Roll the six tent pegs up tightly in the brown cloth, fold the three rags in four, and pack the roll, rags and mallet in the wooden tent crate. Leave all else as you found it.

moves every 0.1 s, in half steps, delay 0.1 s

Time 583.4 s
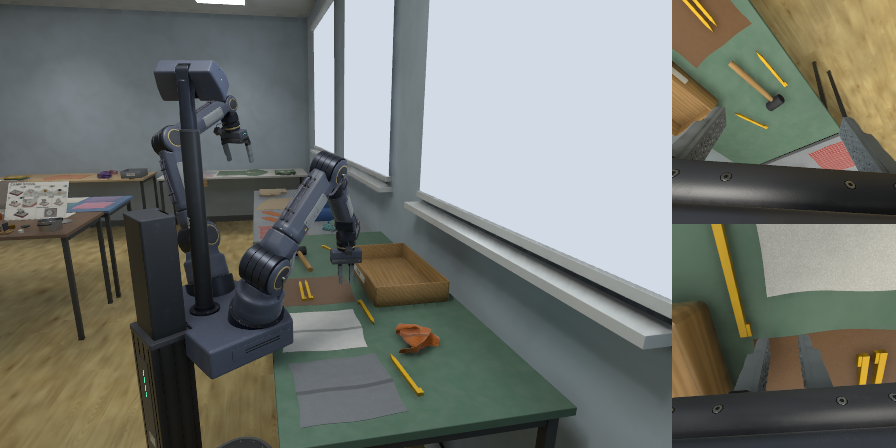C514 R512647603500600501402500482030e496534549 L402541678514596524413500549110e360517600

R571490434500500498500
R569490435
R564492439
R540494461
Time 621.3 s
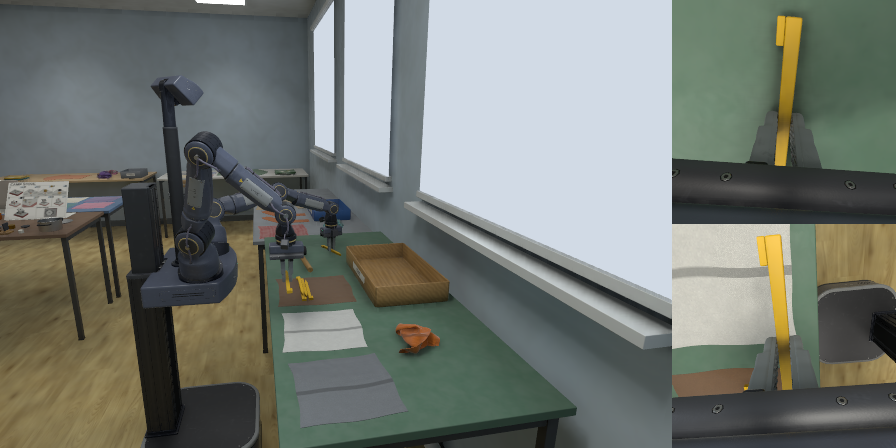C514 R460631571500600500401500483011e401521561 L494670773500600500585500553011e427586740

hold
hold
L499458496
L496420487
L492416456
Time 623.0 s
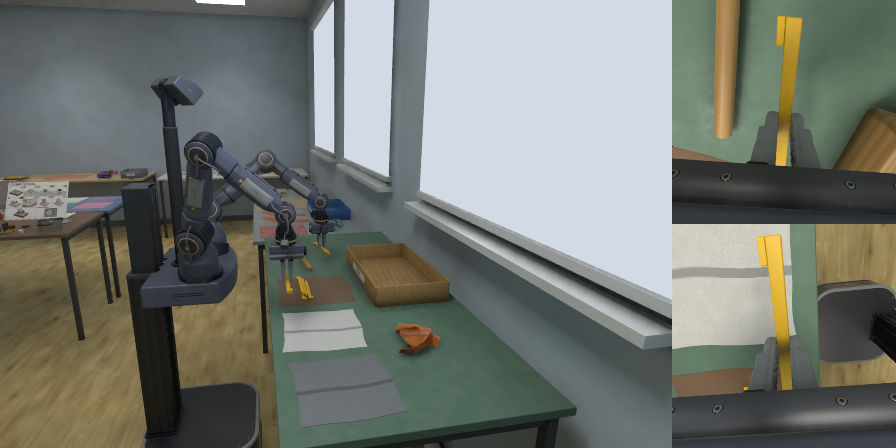C514 R460631571500600500401500483011e401521561 L483650715501600500592499540011e419546722

L477506402500512500500
L476506400500512502500
L476506400500512500500e511496463
L475504402500512500500e511496461
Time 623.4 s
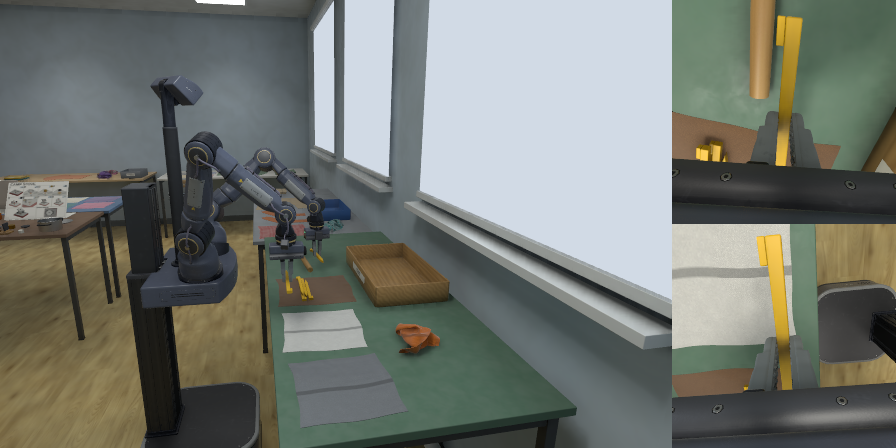C514 R460631571500600500401500483011e401521561 L478651694500600501595500531011e420543714

L475504402500512500500
L477506402500512500500
L476508400498512500500
L480512401498510500500
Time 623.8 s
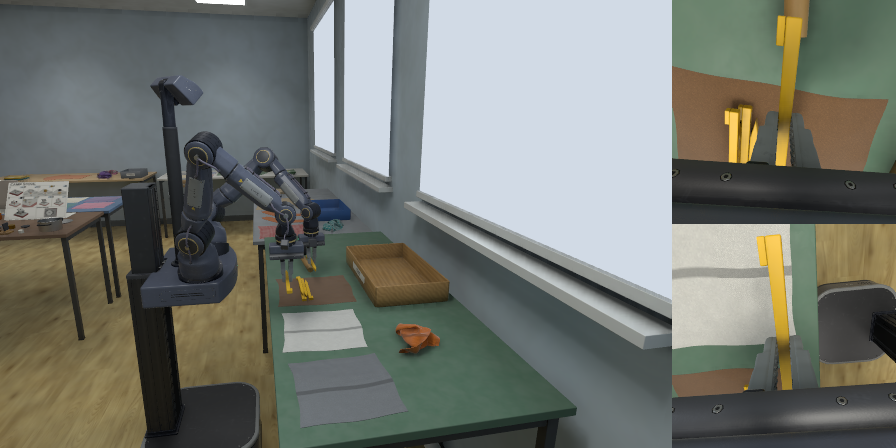C514 R460631571500600500401500483011e401521561 L473653672500600501597499523011e423542704

L485520406500506500500
L493530407500504500500
L496534412
L496522444
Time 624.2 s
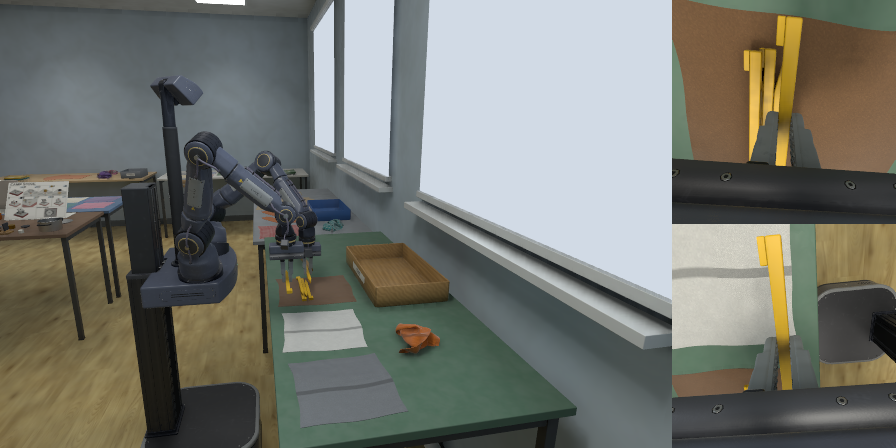C514 R460631571500600500401500483011e401521561 L471658652500600501598500518011e427545691

L497506483
L498498502
hold
hold
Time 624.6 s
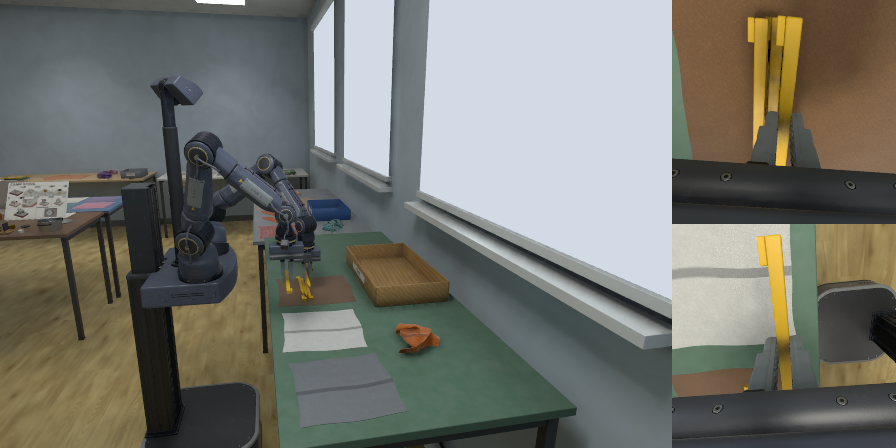C514 R460631571500600500401500483011e401521561 L471660647500600500598500518011e429548686

hold
L497498504
hold
L499498504
hold
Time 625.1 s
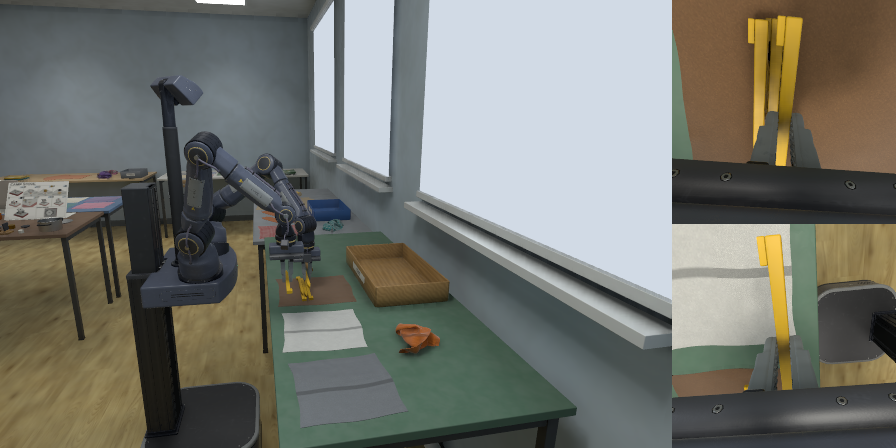C514 R460631571500600500401500483011e401521561 L471660647500600500598500518011e429547686

hold
hold
L498508502
L496516501
L496522501
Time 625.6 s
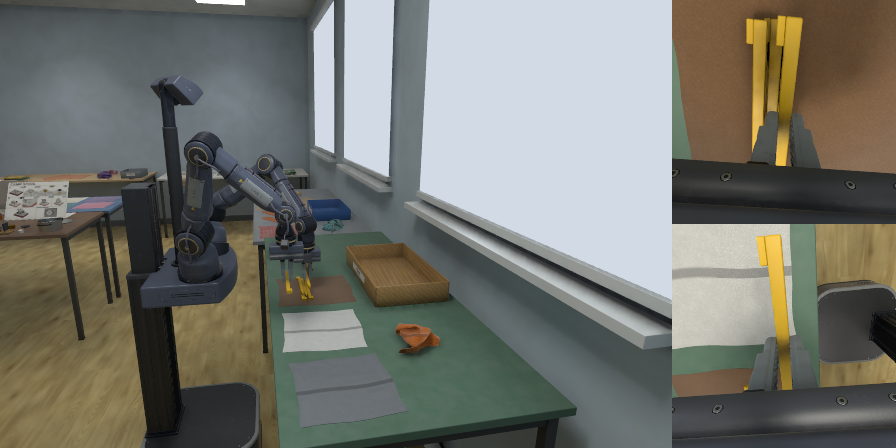C514 R460631571500600500401500483011e401521561 L471661647500600500598500518011e429548686

L498520502
L498520502
L498518502
L498510502
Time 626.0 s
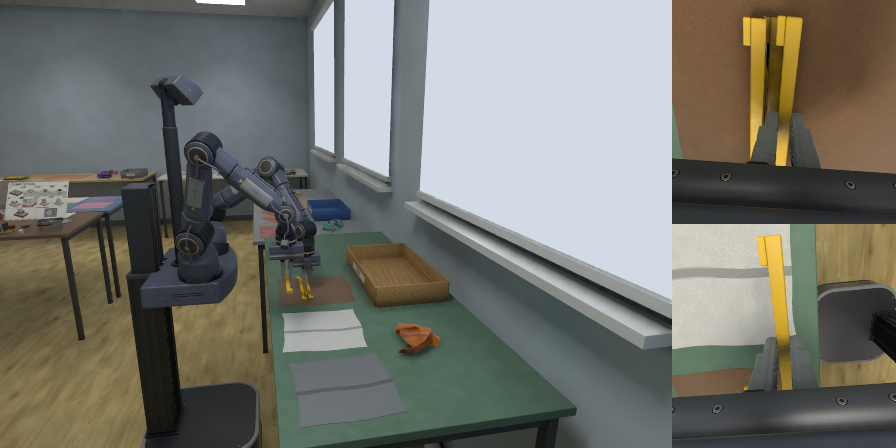C514 R460631571500600500401500483011e401521561 L470666647500600500598500518011e431550685

hold
hold
hold
L498498500500498500510
L498498500500498500505
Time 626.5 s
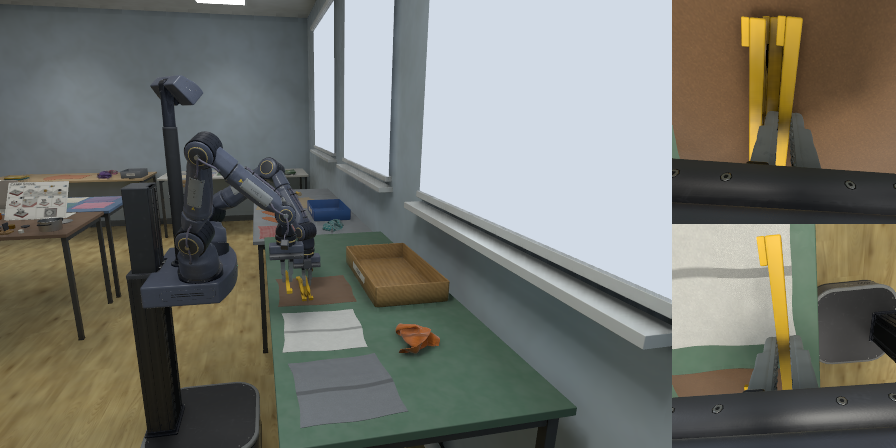C514 R460631571500600500401500483011e401521561 L470667647500600500598500518011e431551685

hold
hold
hold
hold
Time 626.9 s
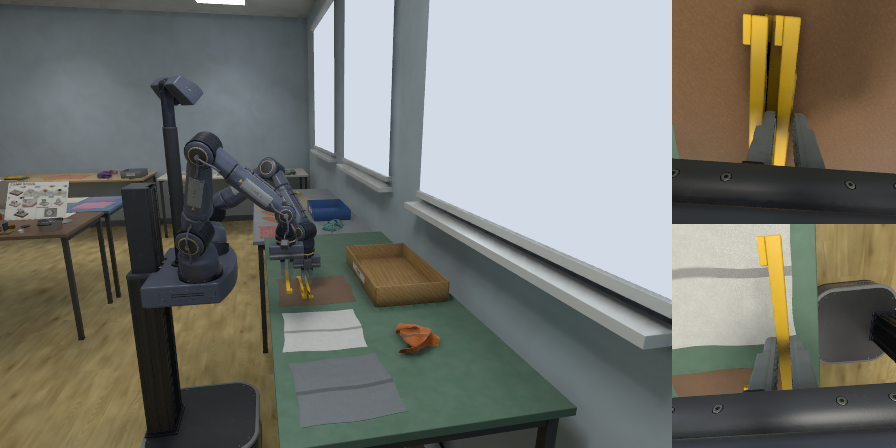C514 R460631571500600500401500483011e401521561 L470667647500600500598500519016e431551685

hold
hold
R504508531 L498474502
R509520563 L497452506
R512524577500498500500 L490452519
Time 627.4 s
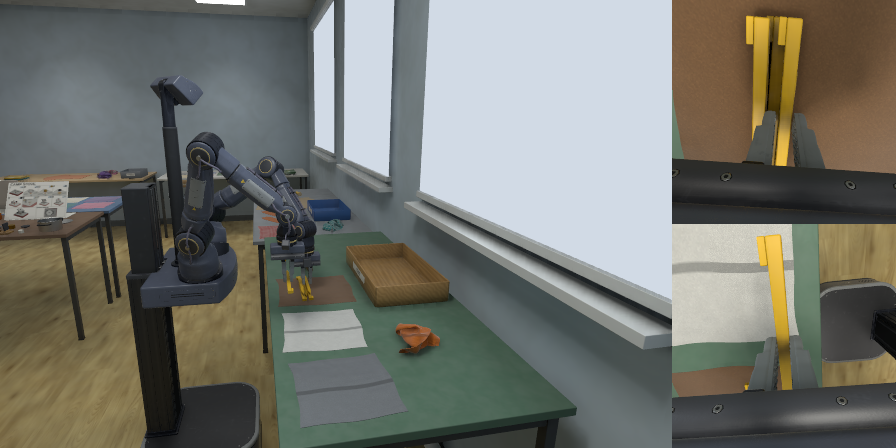C514 R461632575500600500401500483011e402521561 L470663647500600500598500519016e431550685

R512524577 L481466535500500500504
R512524577 L476472544
R511524575 L473474550500500500506
R511524573500498500500 L473476550
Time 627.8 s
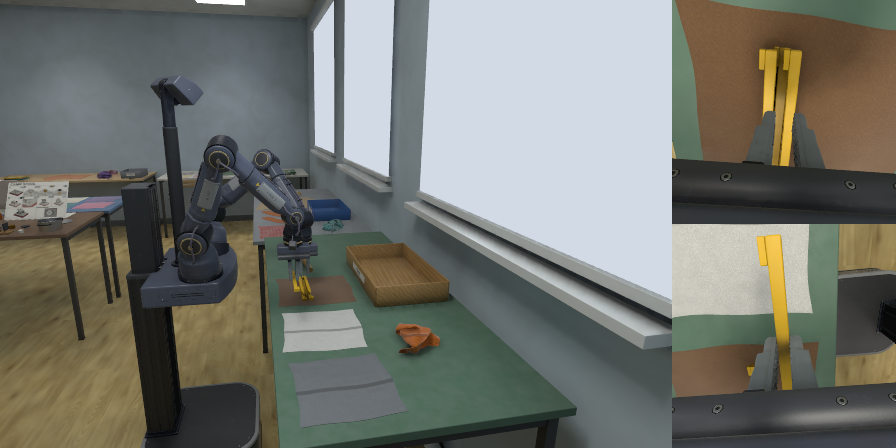C514 R464638592500600500402500483011e413524566 L467656654501600500598499519016e425543691

R513524574 L471478550500500502508
R513524576 L465482546
R509526575 L460486541500500500503
R507526572 L456488539
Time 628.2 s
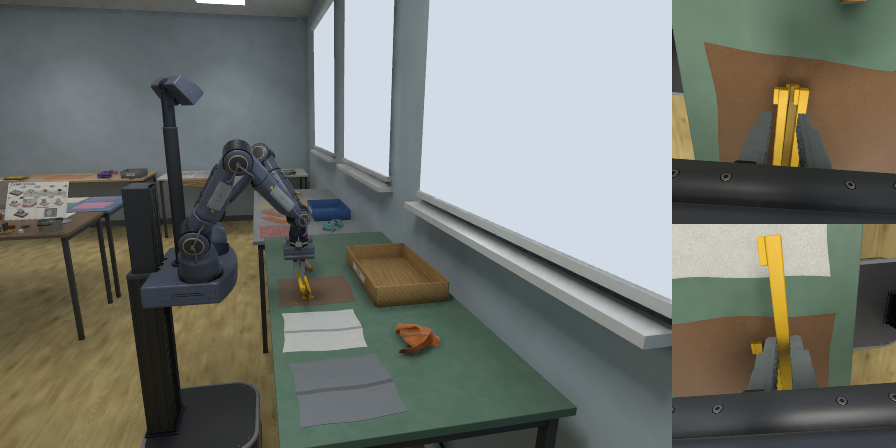C514 R467644607499600499402499482011e423528573 L460652665500600500598500519027e419537699

R505528574 L454490538
R505528574 L454492538
R505528574 L452492538500502502505
R505528574 L452492538
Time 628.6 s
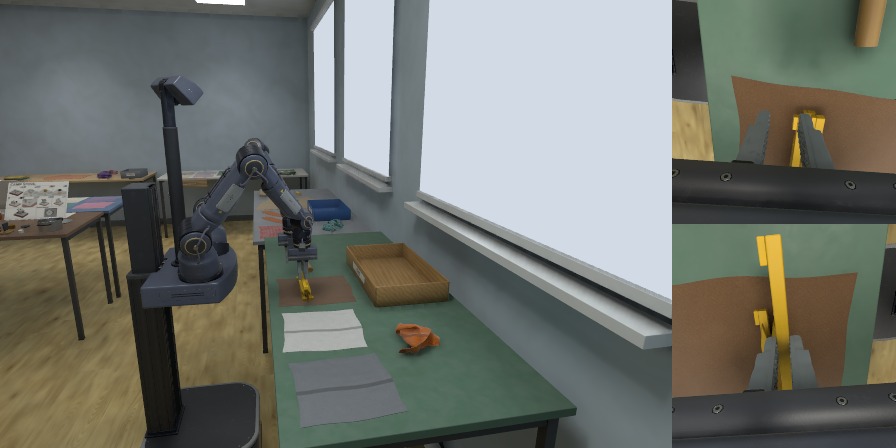C514 R469650623499600499402499482011e432532584 L451650673500600500598500519032e412532704

R503530574 L450492538500500500503
R496534568 L452492538
R489534561 L455492534500500500500
R491522539 L472496521
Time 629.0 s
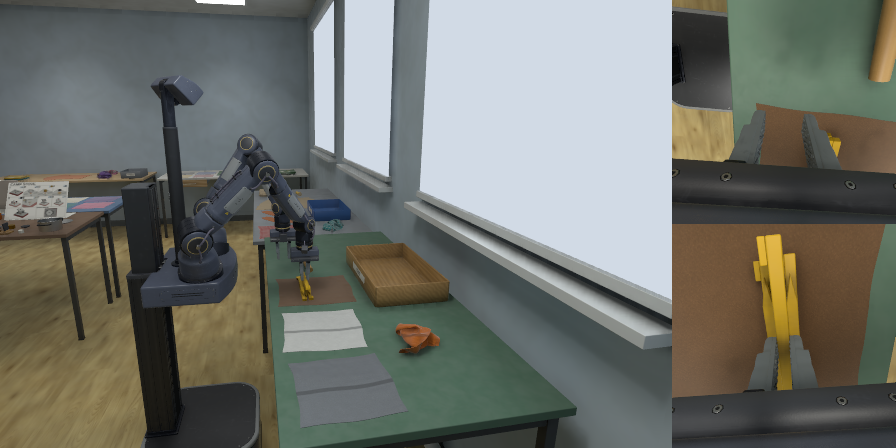C514 R469657638499600499402499482011e438538596 L441649681500600500598500518035e404528709

L489498506
hold
hold
hold
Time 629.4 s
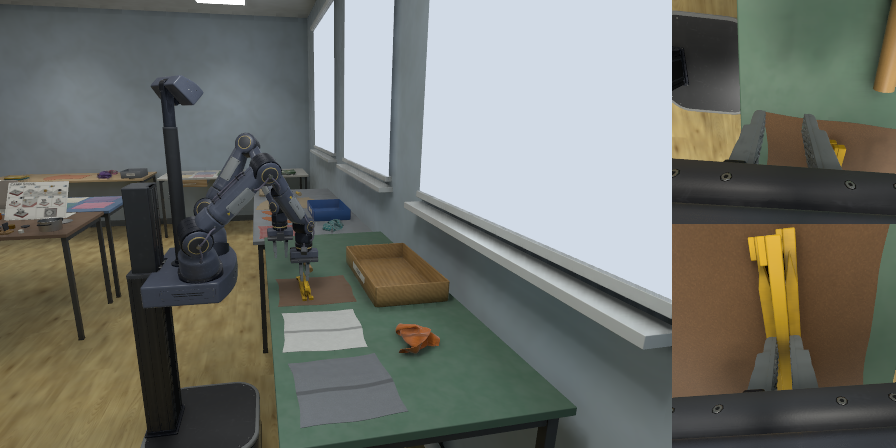C514 R468659642500600500402500482011e440540601 L439648683500600500598500518035e402527711

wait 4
R498504498 L498500498
R499510496
R499512492500500498500
R501510492
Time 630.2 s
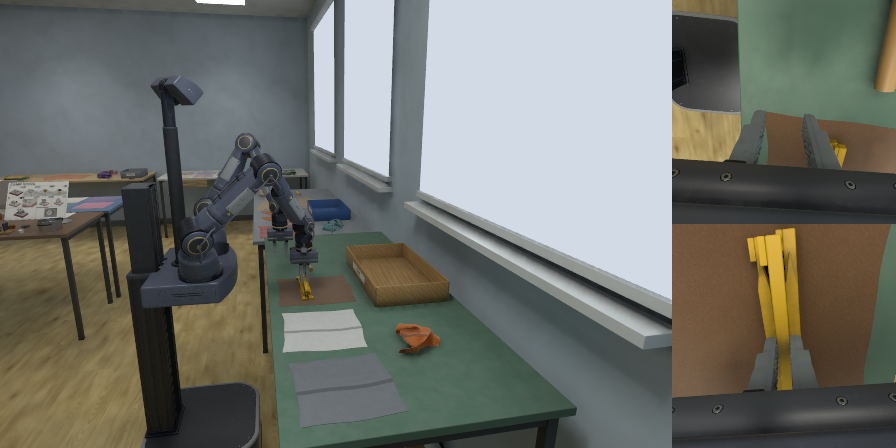C514 R468660641500600500402500482011e440541601 L439649683500600500598500518035e402527711

R501510496 L498498500
R498512500
R498512500
R498510500
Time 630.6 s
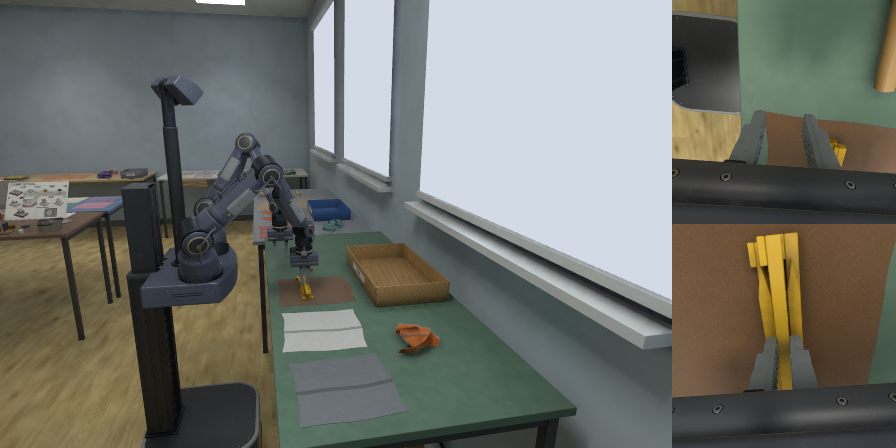C514 R469663640500600500402500482011e441542601 L439648683500600500598500518035e402527711

R498506500
hold
hold
hold
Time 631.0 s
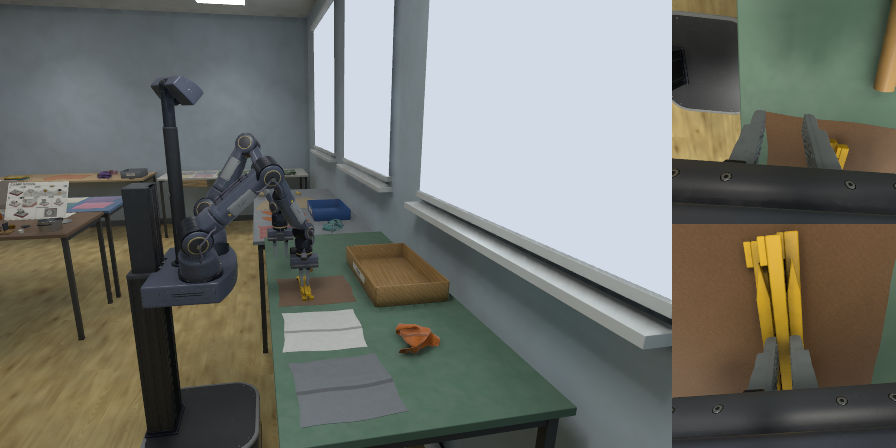C514 R469665641500600500402500482011e442543602 L439648683500600500598500518035e402527711

R498498500500500500510
R498498500500500500508
hold
hold
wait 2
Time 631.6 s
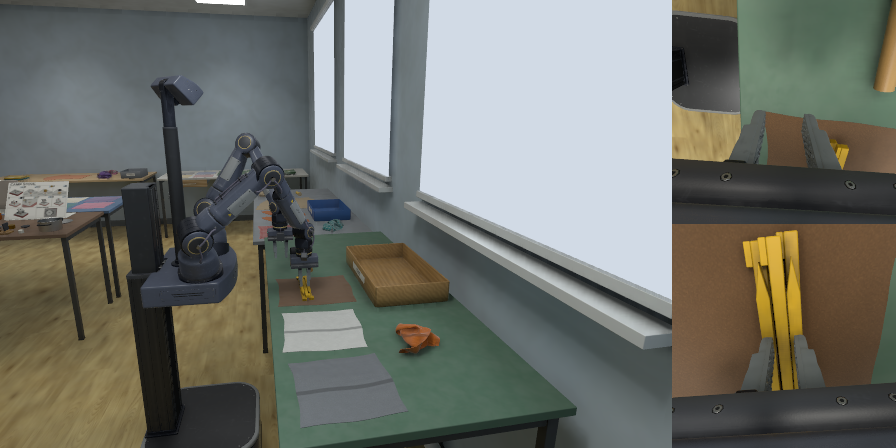C514 R469665641500600500402500482019e442543602 L439648683500600500598500518035e402527711

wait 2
R492476490
R486454479500500500504
R475454461
R465468447500500500508
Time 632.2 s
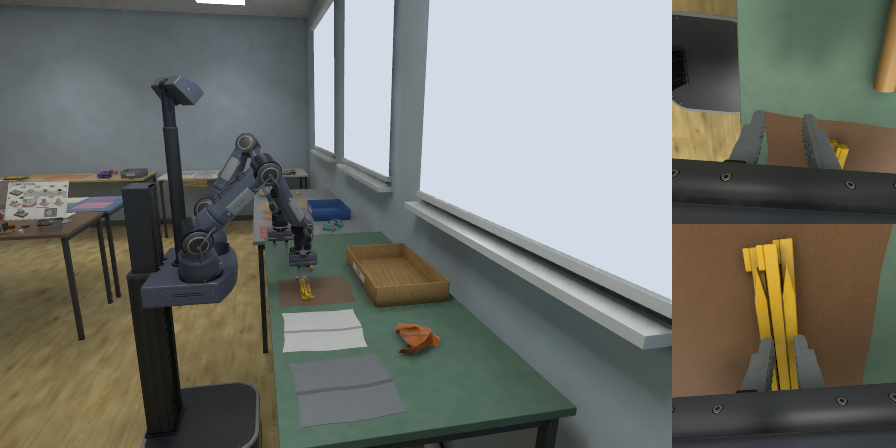C514 R467660639501600500402501482019e439539599 L439648683500600500598500518035e402527711

R462478440
R461482436500500500504
R463488434
R465492435500498502504
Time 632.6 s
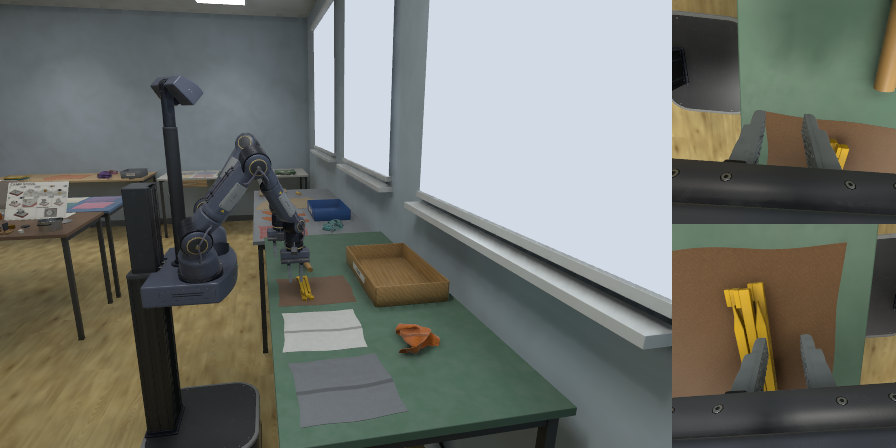C514 R460655627501600500402501482031e432532590 L439648683500600500598500518035e402527711

R467496435
R469496437
R481496462
R491498484
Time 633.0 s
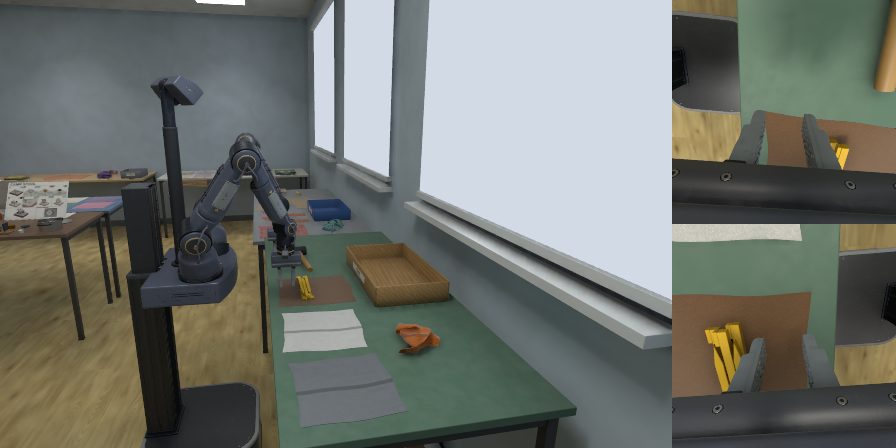C514 R453654613500600500402500481035e426528581 L439648683500600500598500518035e402527711

hold
hold
R498508512 L502510480
R494516521500502500497 L505522460500500500497
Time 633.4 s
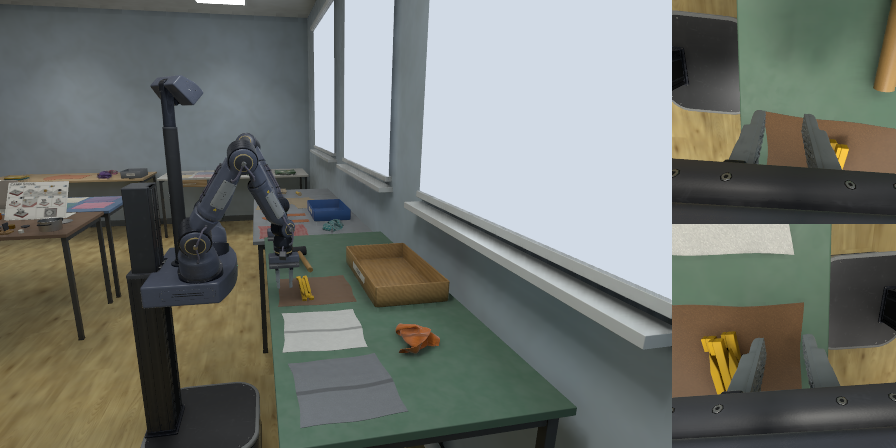C514 R452653611500600500402500481035e426528579 L439648683500600500598500518035e402527711

R494522523 L507528450
R496520524 L507528452
R493520525 L507528452
R493522525 L507528452
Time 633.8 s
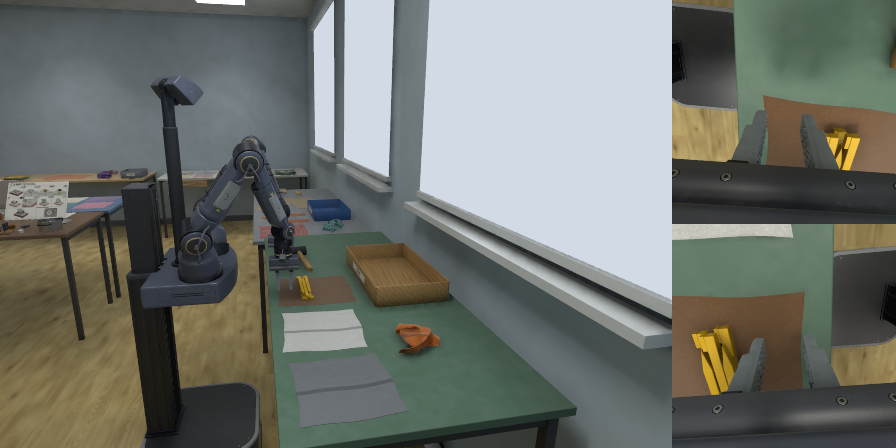C514 R451658615500600500402500482032e429530585 L441654673500600500598500518032e410530704

R494522523 L506526454
R494522523 L507526452
R495524517500500498500 L506528454500500498497
R496528509500500498497 L506532458500500498497
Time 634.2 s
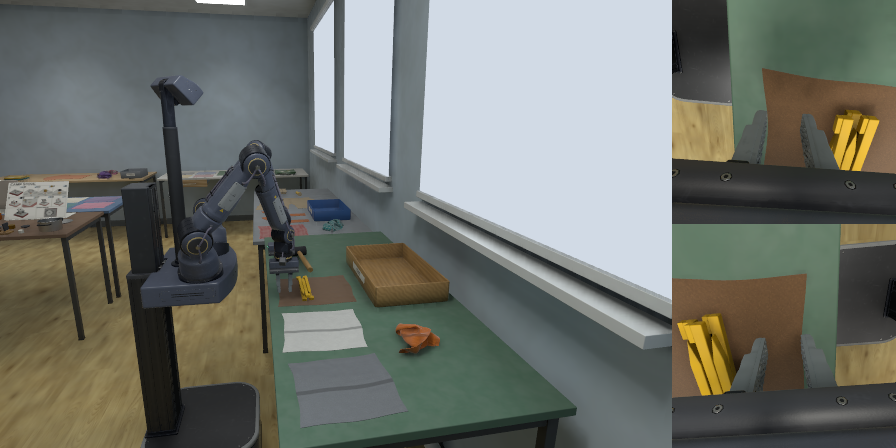C514 R450663621500600500402500482032e433533592 L443660663500600500598500518032e417534695

R495532503 L503540472500500500500
R497530504500500500497 L501544484
R498518502 L499532496
R498504502
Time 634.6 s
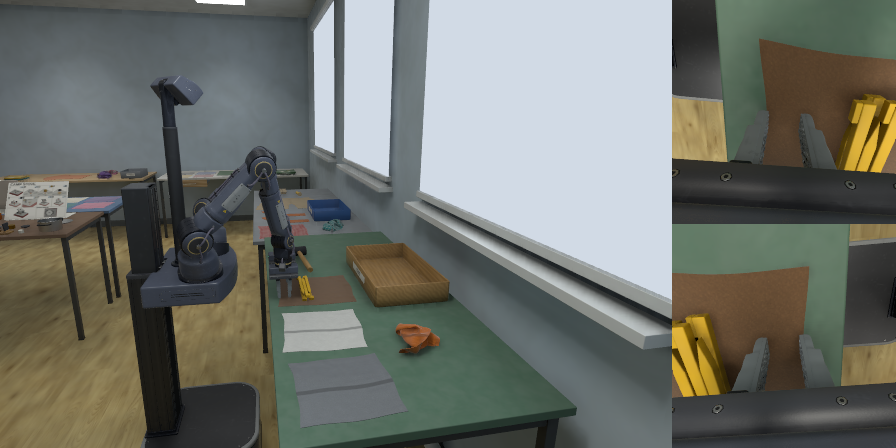C514 R450669622500600500402500482029e437537598 L444669657500600500598500518029e423540686

L498498500
hold
hold
hold
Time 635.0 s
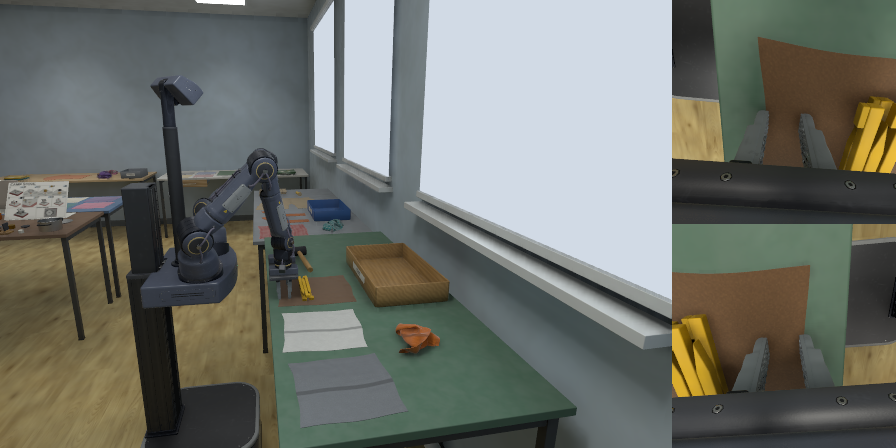C514 R450670622500600500402500482029e437537599 L444670657500600500598500518029e424541685

R500500500 L498500500
R498502500 L498502500
R498504500 L498504500
R498504500 L498504502
R498504500 L498504502
